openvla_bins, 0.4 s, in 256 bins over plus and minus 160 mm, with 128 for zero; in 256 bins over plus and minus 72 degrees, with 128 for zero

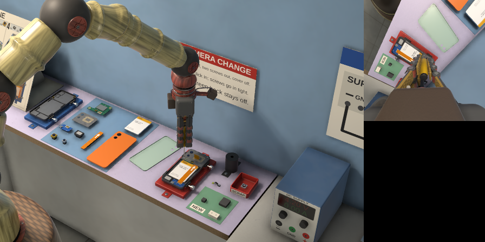R 6 54 1814, 0 78 63, -8 -63 78, 15. Camera 1280, 0 -78 -62

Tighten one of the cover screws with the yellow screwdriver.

128 131 130 128 117 119 0
